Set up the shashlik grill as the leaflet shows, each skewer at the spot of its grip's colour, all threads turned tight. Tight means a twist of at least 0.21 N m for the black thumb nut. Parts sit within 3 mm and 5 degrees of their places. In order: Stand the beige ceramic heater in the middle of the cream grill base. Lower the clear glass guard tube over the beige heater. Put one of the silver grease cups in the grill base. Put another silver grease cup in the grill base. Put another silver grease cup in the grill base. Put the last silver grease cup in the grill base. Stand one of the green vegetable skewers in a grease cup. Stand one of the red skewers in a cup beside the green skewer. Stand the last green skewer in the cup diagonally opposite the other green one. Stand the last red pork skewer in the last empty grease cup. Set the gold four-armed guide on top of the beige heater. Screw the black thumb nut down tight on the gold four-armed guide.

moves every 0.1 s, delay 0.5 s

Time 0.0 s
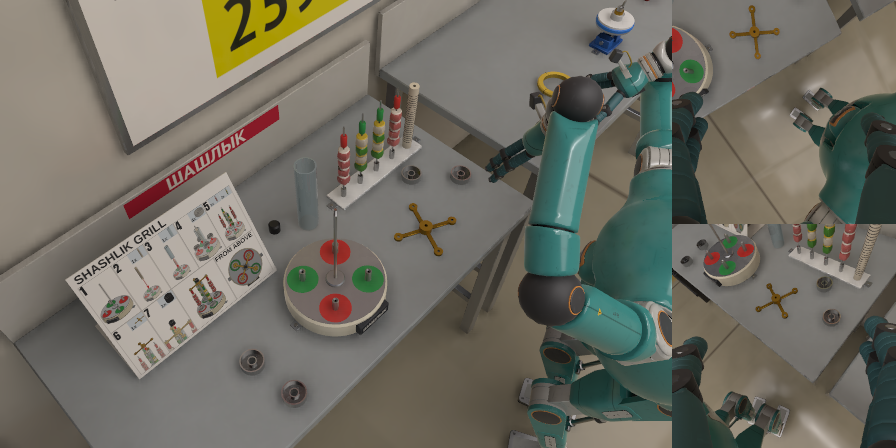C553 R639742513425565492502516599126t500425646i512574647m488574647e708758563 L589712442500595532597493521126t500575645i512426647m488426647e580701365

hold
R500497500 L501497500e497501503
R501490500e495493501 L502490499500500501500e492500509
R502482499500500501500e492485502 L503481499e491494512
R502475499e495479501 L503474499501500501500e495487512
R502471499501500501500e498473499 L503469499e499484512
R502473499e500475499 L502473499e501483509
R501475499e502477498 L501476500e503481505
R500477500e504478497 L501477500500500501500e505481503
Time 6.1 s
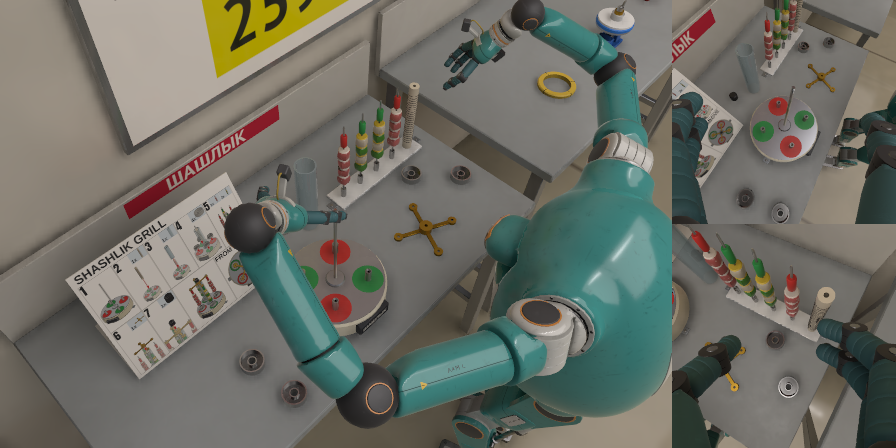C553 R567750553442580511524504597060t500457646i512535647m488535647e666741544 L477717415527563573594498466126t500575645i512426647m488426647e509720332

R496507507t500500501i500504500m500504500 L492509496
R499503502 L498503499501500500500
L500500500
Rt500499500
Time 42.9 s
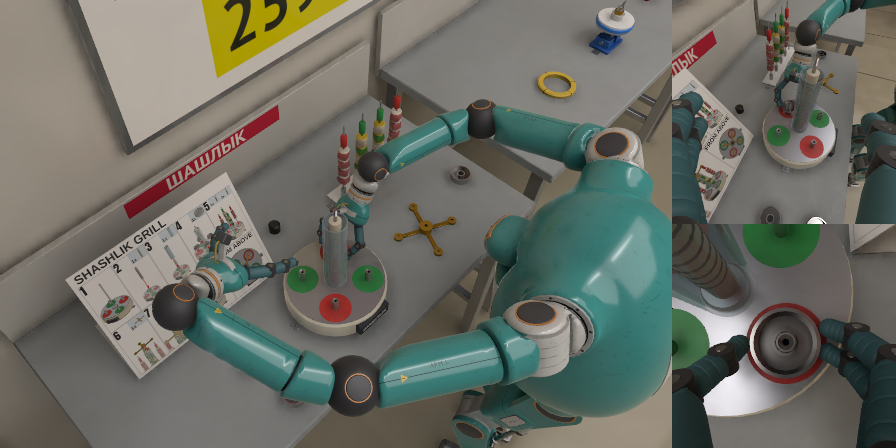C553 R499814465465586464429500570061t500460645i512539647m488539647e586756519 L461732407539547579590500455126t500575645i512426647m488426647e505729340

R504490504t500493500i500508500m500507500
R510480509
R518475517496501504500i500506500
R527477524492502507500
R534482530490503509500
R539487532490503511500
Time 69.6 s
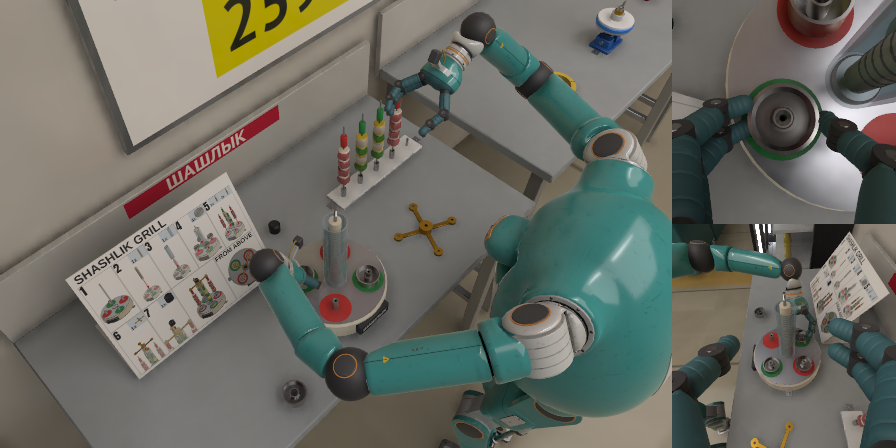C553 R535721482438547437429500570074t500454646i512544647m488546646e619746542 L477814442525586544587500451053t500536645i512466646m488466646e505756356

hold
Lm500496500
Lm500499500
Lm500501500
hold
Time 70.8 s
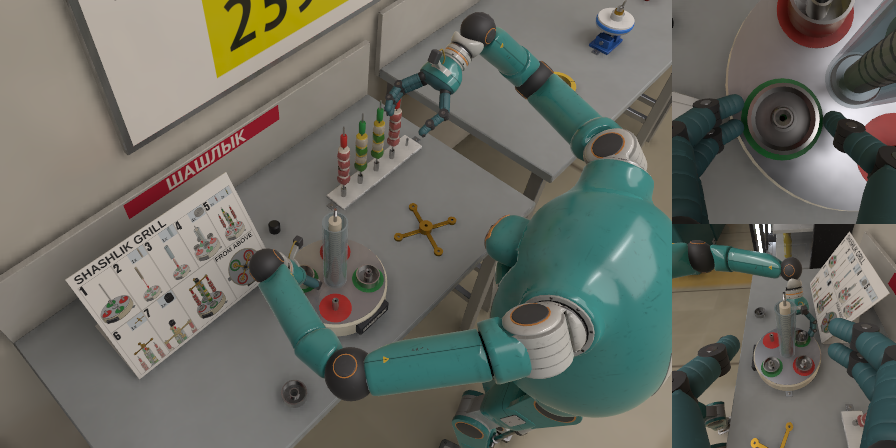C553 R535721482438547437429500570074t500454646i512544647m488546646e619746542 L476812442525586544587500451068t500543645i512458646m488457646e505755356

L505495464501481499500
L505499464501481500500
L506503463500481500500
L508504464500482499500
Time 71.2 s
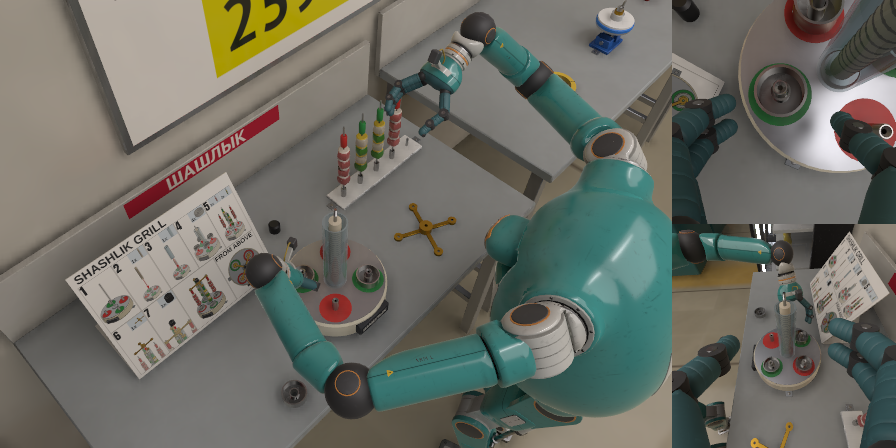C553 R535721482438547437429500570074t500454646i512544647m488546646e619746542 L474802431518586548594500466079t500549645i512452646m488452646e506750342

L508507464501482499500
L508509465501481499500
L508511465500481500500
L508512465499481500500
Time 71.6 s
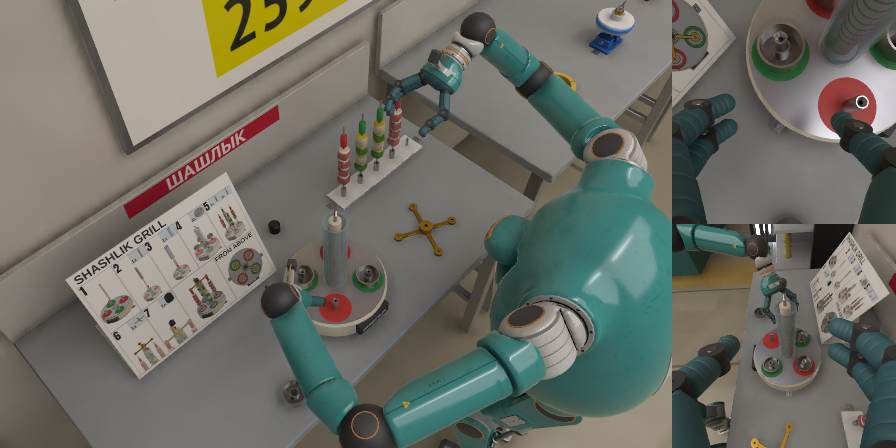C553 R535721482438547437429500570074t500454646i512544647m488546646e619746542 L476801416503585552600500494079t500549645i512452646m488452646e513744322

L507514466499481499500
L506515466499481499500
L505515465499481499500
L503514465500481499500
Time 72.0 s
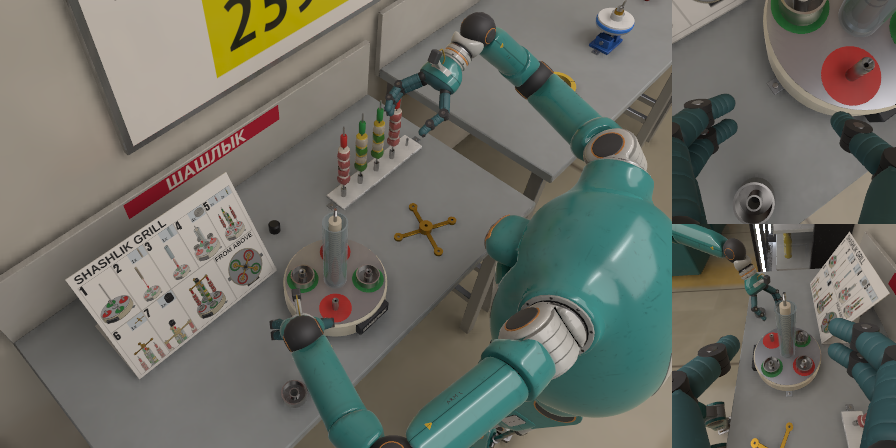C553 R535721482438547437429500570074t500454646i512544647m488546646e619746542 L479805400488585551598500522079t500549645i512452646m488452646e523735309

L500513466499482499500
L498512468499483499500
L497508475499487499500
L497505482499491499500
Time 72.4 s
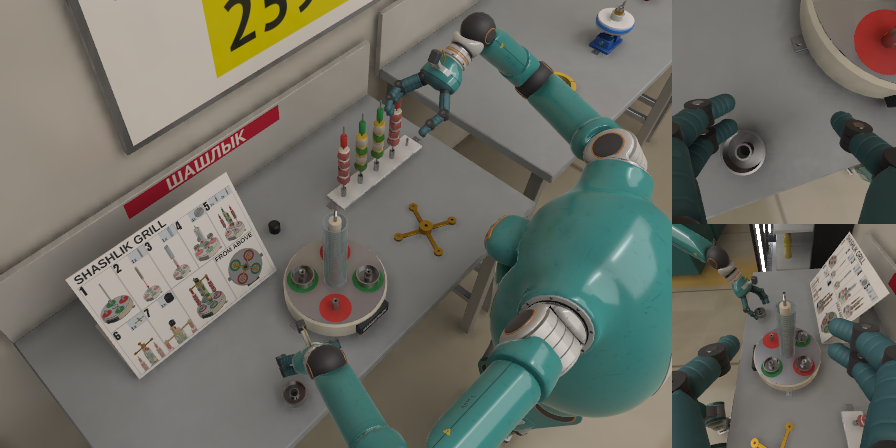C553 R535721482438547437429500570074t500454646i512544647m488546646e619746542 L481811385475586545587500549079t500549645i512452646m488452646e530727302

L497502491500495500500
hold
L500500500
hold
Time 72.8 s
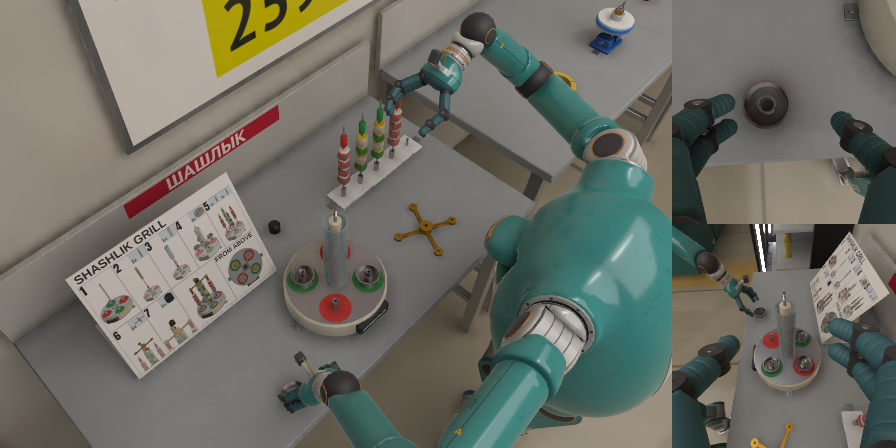C553 R535721482438547437429500570074t500454646i512544647m488546646e619746542 L481816372466586537574499568079t500549645i512452646m488452646e534721300

L500501501t500495500i500504500m500505500
L496508504499500500500t500496500i500503500m500503500
L491516507t500492500i500506500m500506500e489520503
L489521508t500501500i500501500m500501500
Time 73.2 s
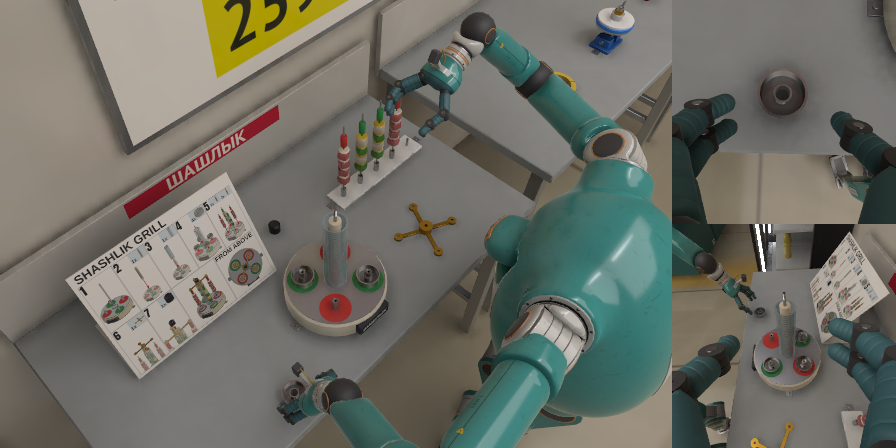C553 R535721482438547437429500570074t500454646i512544647m488546646e619746542 L480816369465586536570499571079t500549645i512452646m488452646e535721299

R500500500 L490522508500499500500t500495500i500506500m500507500
L492519508t500501500i500501500m500500501
L494515506
L496508503m500498500
Li500499500
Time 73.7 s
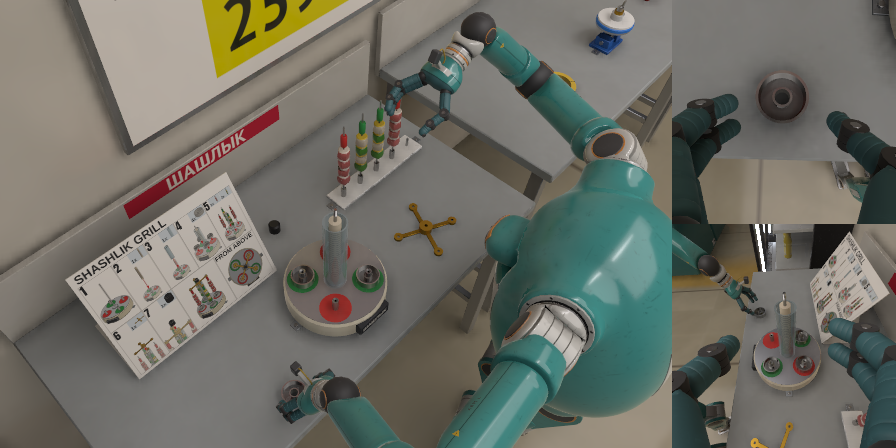C553 R535721482438547437429500570074t500454646i512544647m488546646e619746542 L478821371465587535570500571070t500543645i512456646m488456646e531728301

L500501500
hold
Lt500496500i500504500m500504500
Lt500495500i500505500m500505500
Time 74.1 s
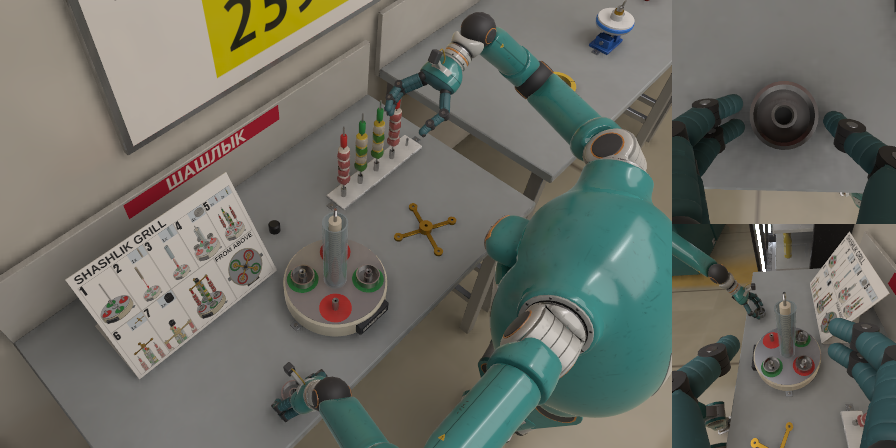C553 R535721482438547437429500570074t500454646i512544647m488546646e619746542 L475828374464587535570500572068t500543645i512458646m488457647e529736302

Lt500495500i500505500
Lt500495500i500505500m500505500
Lt500495500i500505500m500505500
Lt500495500i500505500m500505500
Lt500495500i500505500m500505500
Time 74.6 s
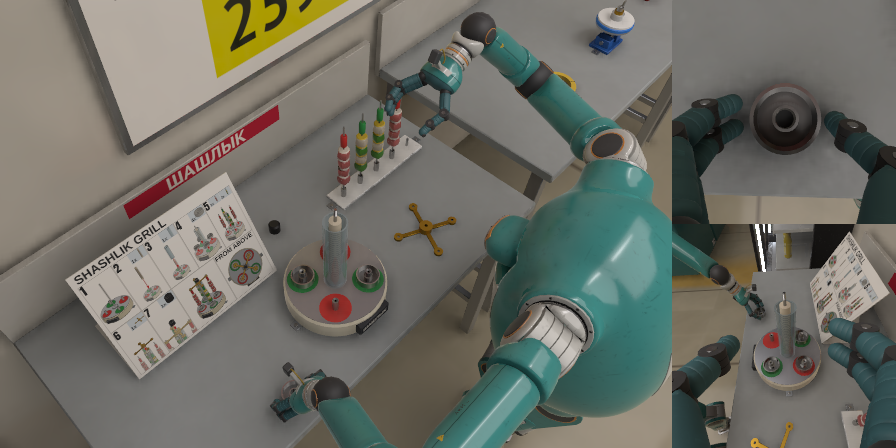C553 R535721482438547437429500570074t500454646i512544647m488546646e619746542 L475828374464587535570500572064t500541645i512460646m488459646e529736302

Lt500501500i500500501m500505500
Lt500501500i500499500m500505500
Lm500501500
Lt500493499i500505499m500502500
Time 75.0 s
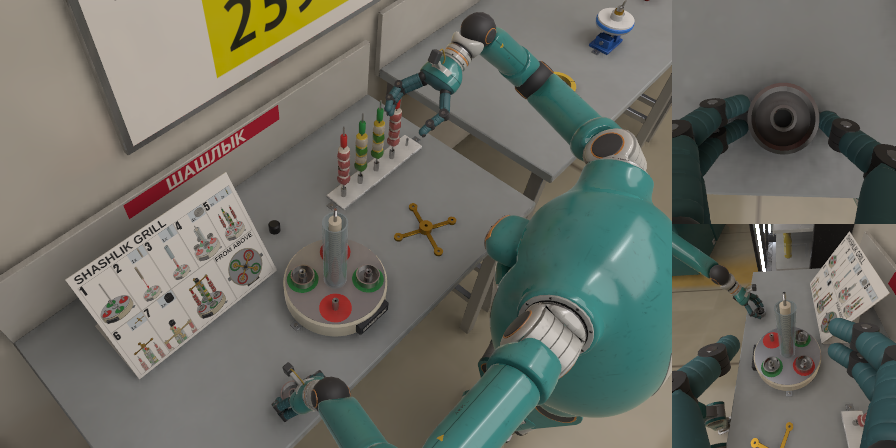C553 R535721482438547437429500570074t500454646i512544647m488546646e619746542 L475828374464587535570500572055t500536646i512465647m488463646e529736302

Lt500488498i500509499m500506500
Lt500484497i500511498m500510499
Lt500486497i500511498m500510498
Lt500486497i500512498m500512498
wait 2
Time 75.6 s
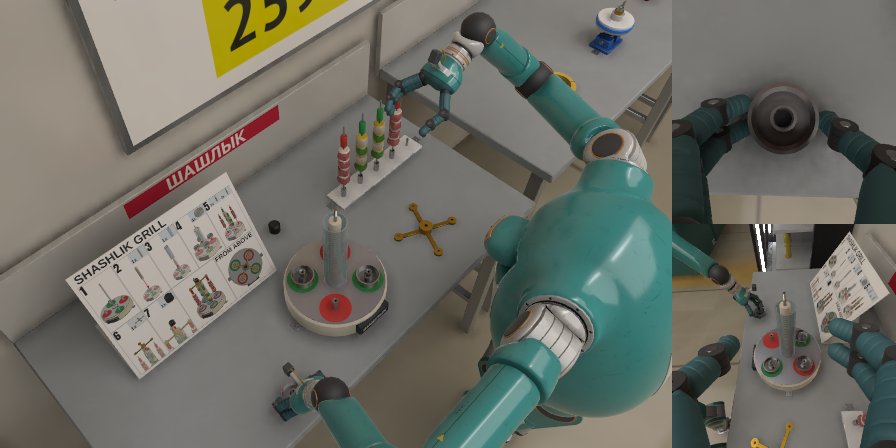C553 R535721482438547437429500570074t500454646i512544647m488546646e619746542 L475828374464587535570500572052t500535645i512466647m488465646e529736302

L501489502500501500500
L502477505500502500500
L506467516500503500500
L513464526500504500500
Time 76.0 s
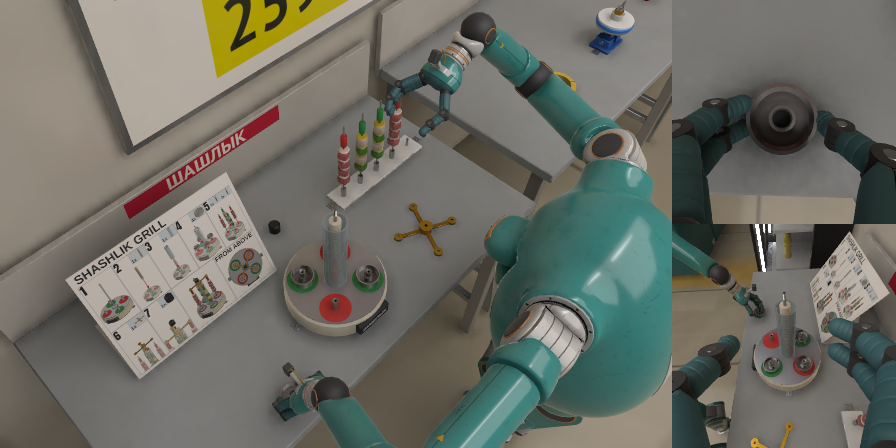C553 R535721482438547437429500570074t500454646i512544647m488546646e619746542 L475828374464587535570500572050t500533645i512466647m488466646e529736302

L516465533500505500500
L518469537500506500500
L520472540500506500500
L521474541500507500500
L522479543501507500500
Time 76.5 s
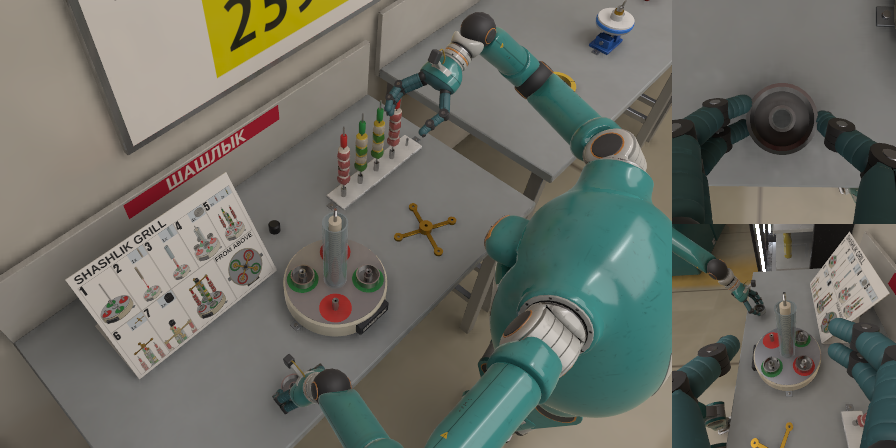C553 R535721482438547437429500570074t500454646i512544647m488546646e619746542 L477818379466587536572500569050t500533645i512466647m488466646e529729302

L522484545501507500500e479519523
L522492545500507500500e477523529
L520499542500507500500e479525531
L515503533500506500500
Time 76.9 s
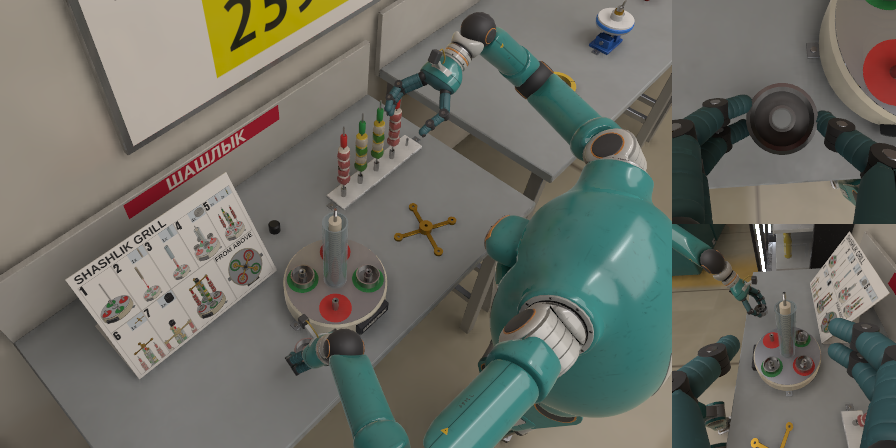C553 R535721482438547437429500570074t500454646i512544647m488546646e619746542 L485805395468587538578501563050t500533645i512466647m488466646e525731306

L510505522500504500500
L505503511
hold
hold
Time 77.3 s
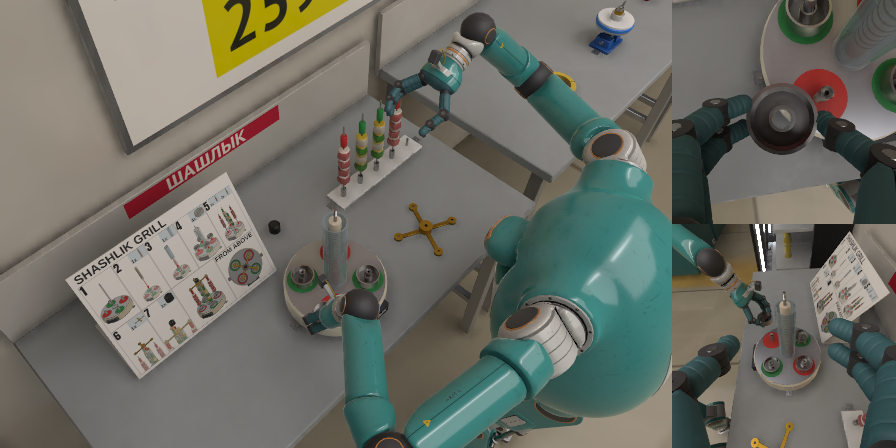C553 R535721482438547437429500570074t500454646i512544647m488546646e619746542 L494799414473587542584500554050t500533645i512466647m488466646e516741318

hold
L500501500
L499503500
L499505500
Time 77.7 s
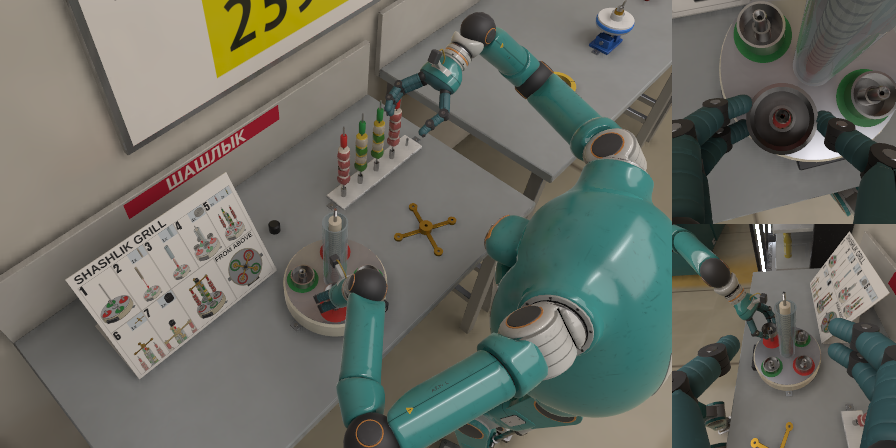C553 R535721482438547437429500570074t500454646i512544647m488546646e619746542 L498801423474587543586501550050t500533645i512466647m488466646e513745323

L499505501
L500505501
L500505501
L499505500
L499506500
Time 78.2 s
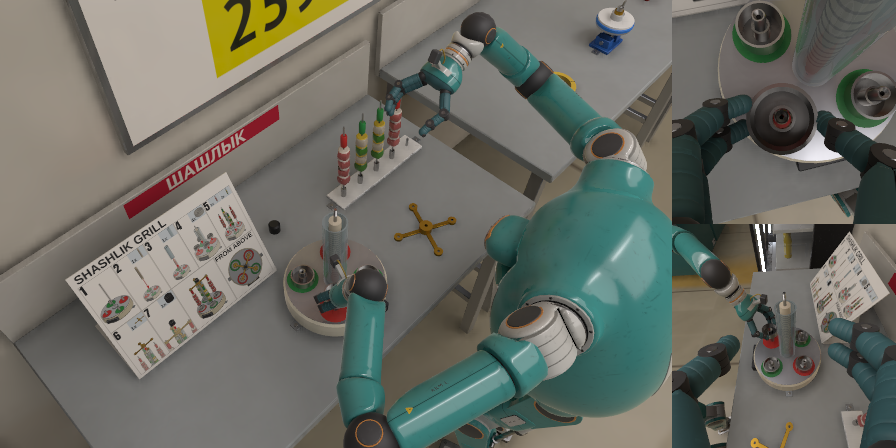C553 R535721482438547437429500570074t500454646i512544647m488546646e619746542 L498802423474587543586500550050t500533645i512466647m488466646e513746323

L500506500
L501505500
L500505500
L500505500
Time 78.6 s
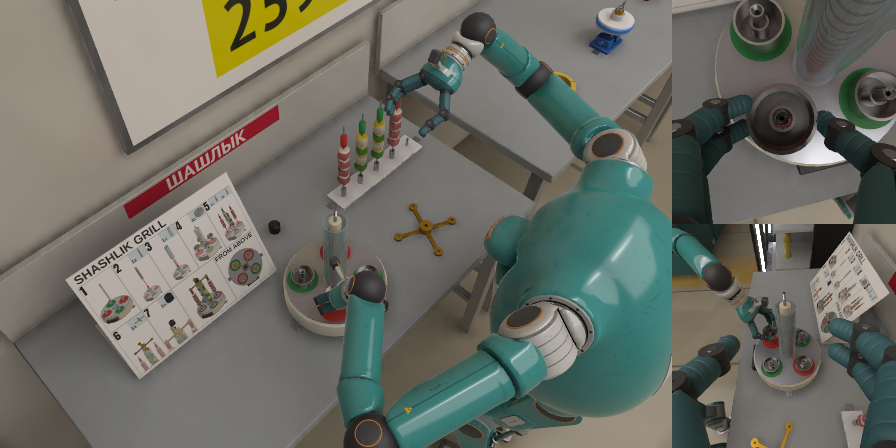C553 R535721482438547437429500570074t500454646i512544647m488546646e619746542 L498804423475587543586500550050t500533645i512466647m488466646e513748324

L500505500
L500505500
L500506500
L500506500
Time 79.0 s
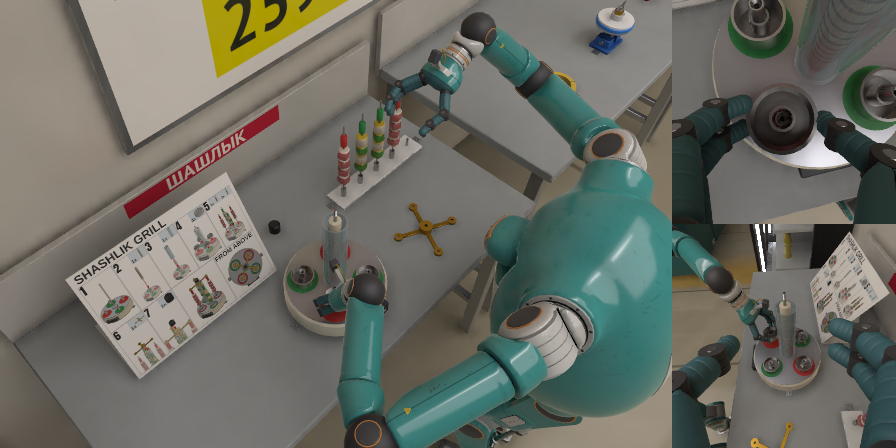C553 R535721482438547437429500570074t500454646i512544647m488546646e619746542 L498806423474587543586500550050t500533645i512466647m488466646e513749324

L500505500
L500504500
L500505500
L500505500
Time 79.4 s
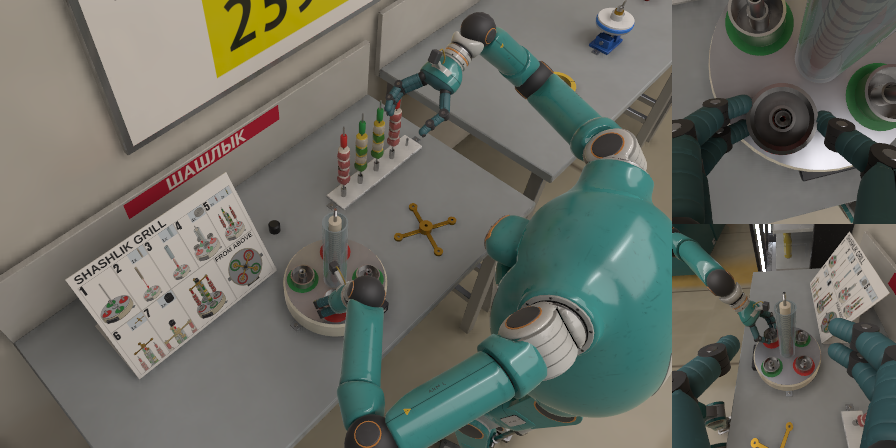C553 R535721482438547437429500570074t500454646i512544647m488546646e619746542 L497809423474587543586500550050t500533645i512466647m488466646e514750324

L500505500
L500505500
L500504500
L500502500
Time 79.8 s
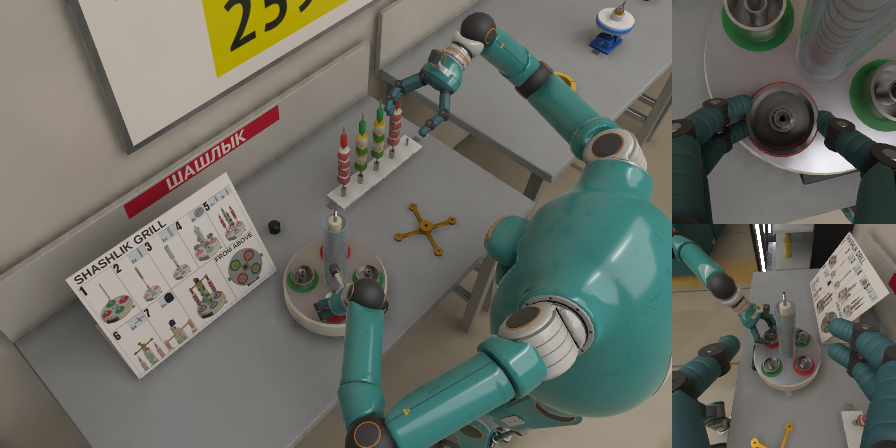C553 R535721482438547437429500570074t500454646i512544647m488546646e619746542 L497811423474587543586500550050t500533645i512466647m488466646e514752324

hold
hold
Lt500490498i500509499m500508499
Lt500497500i500503500m500503500
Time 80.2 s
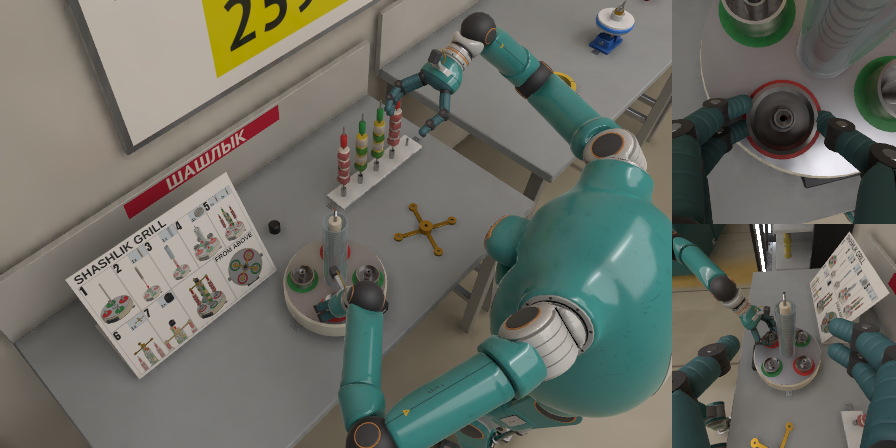C553 R535721482438547437429500570074t500454646i512544647m488546646e619746542 L497813423474587543586500550050t500533645i512466647m488466646e514753324

Lt500501500i500499500m500499500
Lt500502500i500498500m500498500
Lt500503500i500497500m500497500
Lt500504500i500496500m500496500
Lt500506500i500494500m500495500
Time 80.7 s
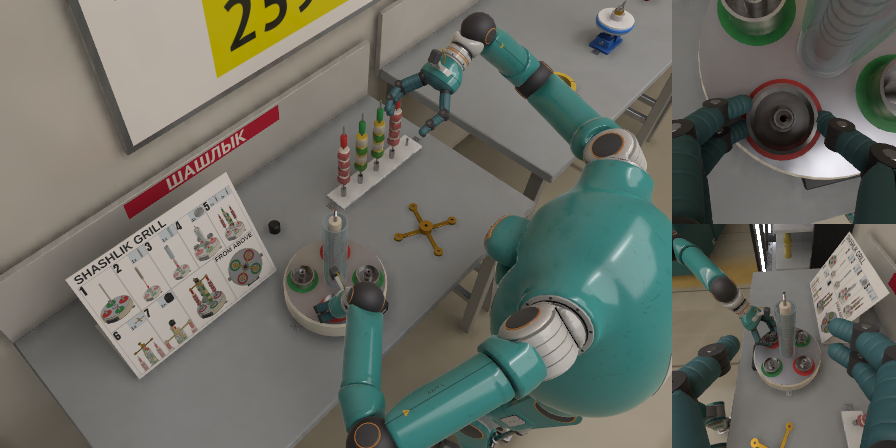C553 R535721482438547437429500570074t500454646i512544647m488546646e619746542 L497814423474587543586500550051t500534646i512466647m488465647e514753324

Li500496500
Lm500498500
hold
hold
hold
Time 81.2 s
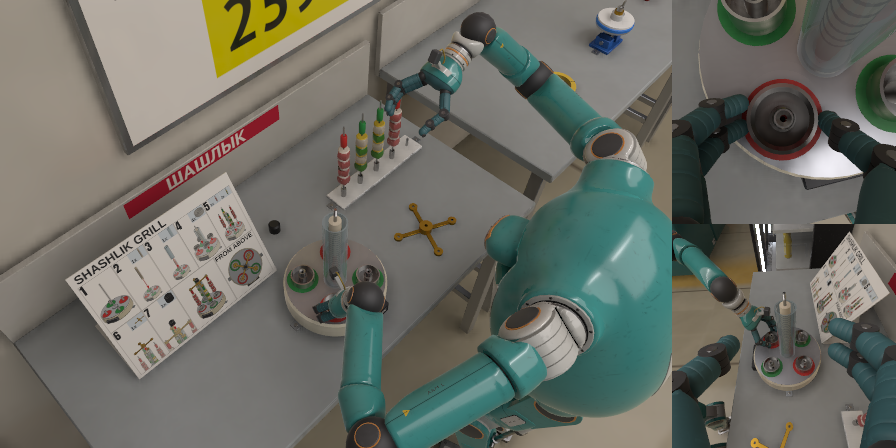C553 R535721482438547437429500570074t500454646i512544647m488546646e619746542 L497813423474587543586500550060t500539646i512461647m488461647e514753324

R497505510501499499500t500508500i500492500m500491500 L503489494t500504500i500496500m500496500
R494511522503498497500t500512500i500488500m500488500 L506477489501501500500
R492517532505498496500t500512500i500488500m500488500 L502465490502506501500
R491522539506498495500t500511500i500489500m500489500 L496457494504511502500
R490524544507498493500t500504500i500497500m500497500 L490450497505515502500
R489523545507499493500t500503500i500497500m500498500 L486448498506516502500
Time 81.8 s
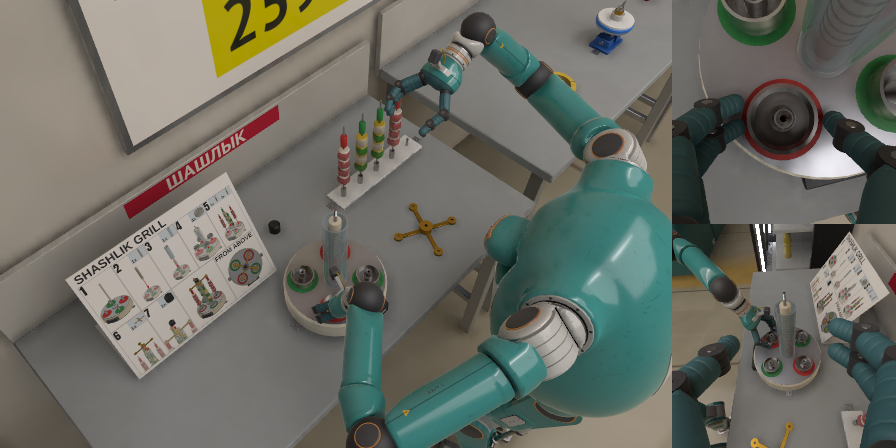C553 R535721482438547437429500570074t500454646i512544647m488545646e619746542 L498813423475587543586500550065t500542646i512459647m488459647e514752323

R489521546508500493500t500503499i500497499m500498499 L483447498507516502500
R489520546509500493500t500508498i500493499m500494499 L482448497507516501500
R489521545509500493500t500502500i500499500m500499500 L482449496507516501500
R488525543509501492500t500505499i500496499m500496500 L482449493508517501500
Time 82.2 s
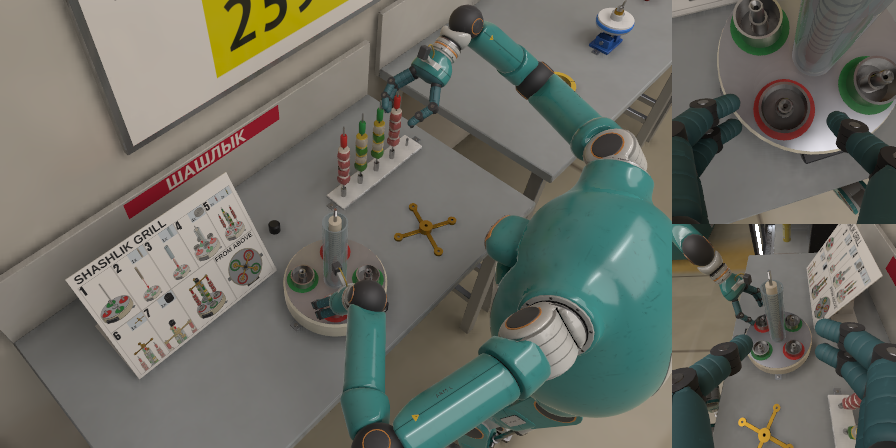C553 R532730497444556439427500568046t500468646i512531647m488532647e619746542 L498797419478584549591500541072t500545646i512456647m488456647e517738316

R489529540509501492500t500498501i500502501m500500501 L482449491509517501500
R490533536509502492500t500498501 L483450488510516500500e502493499
R491537530509502491500t500497501 L484451485511516499500
R492537523509502492500i500501500 L484453482511516499500
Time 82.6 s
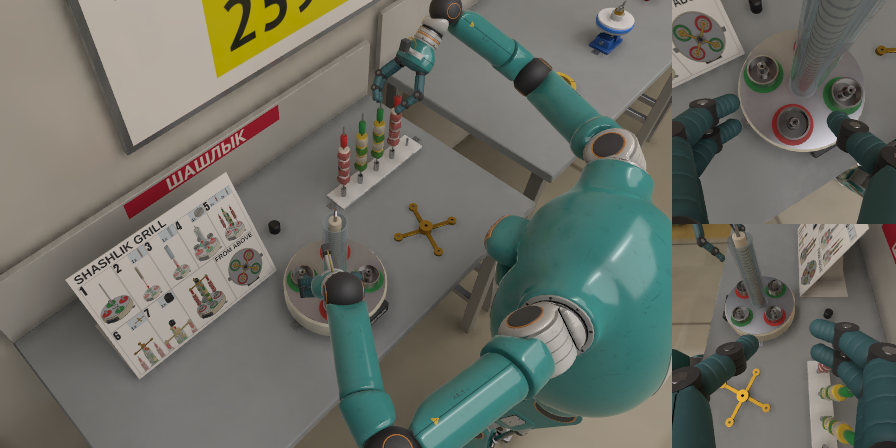C553 R527739517451568446426500567037t500473645i512527646m488528646e616742542 L491774418489578561598500518073t500545646i512456647m488456647e521727312

R494530515507502494500 L485456478511516498500
R496522509505502496500 L485458475511515498500
R498511504503501498500 L487461473510514497500
L488464472509513497500
